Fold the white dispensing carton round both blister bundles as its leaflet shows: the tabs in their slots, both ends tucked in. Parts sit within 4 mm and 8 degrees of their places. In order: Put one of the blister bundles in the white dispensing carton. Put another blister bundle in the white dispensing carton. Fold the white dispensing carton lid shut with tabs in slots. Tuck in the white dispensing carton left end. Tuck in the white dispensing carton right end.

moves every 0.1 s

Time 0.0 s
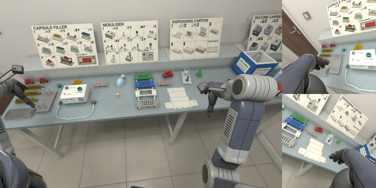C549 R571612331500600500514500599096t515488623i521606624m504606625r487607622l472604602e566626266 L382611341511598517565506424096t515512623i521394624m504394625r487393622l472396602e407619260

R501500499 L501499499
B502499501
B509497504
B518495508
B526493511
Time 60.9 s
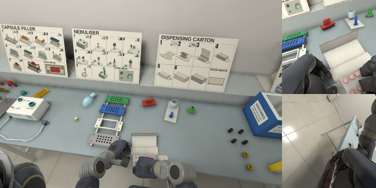C549 R507673283500594534400500500051t515502624i515591625m506543575r490540566l479539560e541623195 L487674300539592497492500400012t516472624i515435626m506456574r490460566l479461560e460617200

L500503499500495500500
L499499499501493501500
L498498499t489504500
L497497499i499500500
L496494499t496501500
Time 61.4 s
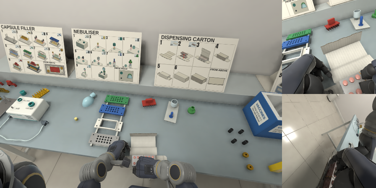C549 R507673283500594534400500500051t515502624i515591625m506543575r490540566l479539560e541623194 L486673300539592500499500400015t503475624i516434626m506456574r490460566l479461560e463614197

R499497498 L497489501t507499501
R500493495 L498483503t512497501e495502501
R502487494499501500500t500504500i500497500 L500478506501500500500t512497501
R508480497497500500500t500508501i500492501m500500498r500500498l500500498 L503472510502500500500
R515474502495499500500t500502500i500499500m500500499r499500500l500500499 L508468515503500499500
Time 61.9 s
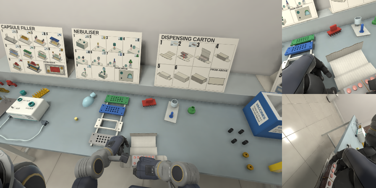C549 R507668281500594533400500500048t515503624i515590625m506543575r490540566l479539560e541622193 L486664302539592501499502400013t513473625i515434626m506456574r490460566l479461560e462615198

R524471508492499499500t500499500 L514468519503500499500
R531470514491499498500m500500501r500500501l500500501 L519473522502500499500
R535473520490499499500 L521481524502500500500
R535477525490498499500 L520490523503500500500
R534480530490498498500 L518499519
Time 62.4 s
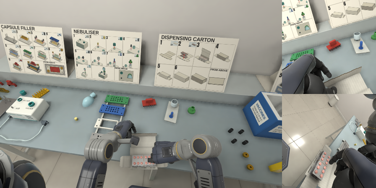C549 R523653288501598518400501498048t515504624i515590625m506543574r490540566l478539560e550633218 L495650313540592506499507400013t514473625i515434626m506456574r490460566l479461560e462625211

R532484534490499498500 L513505514502500499500
R529487538490499498500 L507508508
R524490540491498499500 L503507503
R520492543491498499500
R515495544491499499500e530479553 L499501499
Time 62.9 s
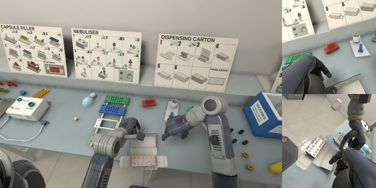C549 R540645310504600498400503493048t515504624i515590625m506543574r490540566l478539560e569631252 L500653319540591508499509400013t514473625i515434626m506456574r490460566l479461560e460627215

R510497543492499499500e529474548
R507499539494499498500e524473541
R503501532495499499500e516476534
R501501524496499499500
R500500517498500499500
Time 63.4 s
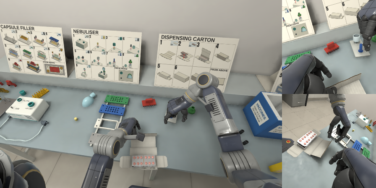C549 R544645328506599485401504491048t515504624i515590625m506543574r490540566l478539560e580618273 L500653319540591508499509400013t514473625i515434626m506456574r490460566l479461560e460627214

R499500510499500500500
R500500504
hold
hold
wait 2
R499500498
